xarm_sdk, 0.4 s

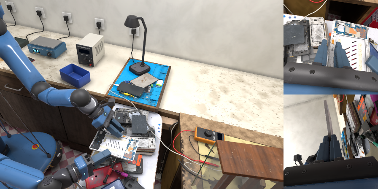R 763 -70 133, 59 80 -2, -4 0 -100, 6. L 776 39 149, 74 1 -67, 3 -100 2, 20. Camera 960 -459 838, -15 74 -66, 96 27 8
right.set_servo_cartesian([762.7, -69.5, 133.3, -91.3, 1.7, -36.4])
right.set_gripper_position(56)
left.set_servo_cartesian([776.0, 38.5, 149.0, 178.7, -47.6, 2.8])
left.set_gripper_position(182)

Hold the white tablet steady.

right.set_servo_cartesian([762.8, -69.5, 134.1, -91.2, 1.7, -36.4])
right.set_gripper_position(4)
left.set_servo_cartesian([772.8, 37.6, 163.2, 179.3, -47.9, 2.3])
left.set_gripper_position(327)
